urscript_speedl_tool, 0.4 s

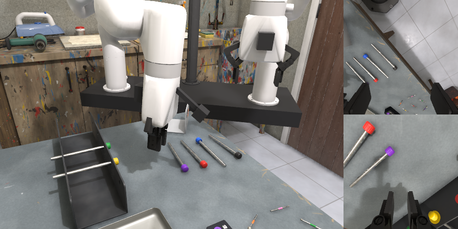R -30 300 505, -8 100 -3, -36 -6 -93, 22. L 213 192 612, 0 100 0, 98 0 -21, 89. Camera 389, 0 43 90, 100 -1 0

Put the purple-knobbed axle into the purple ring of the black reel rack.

speedl(in_tool([0.073, -0.097, 0.033, -0.05, -0.03, 1.62]), a=5) # right
rq_move(193) # right
speedl(in_tool([0.000, 0.000, 0.000, 0.00, 0.00, 0.00]), a=5) # left
rq_move(0) # left
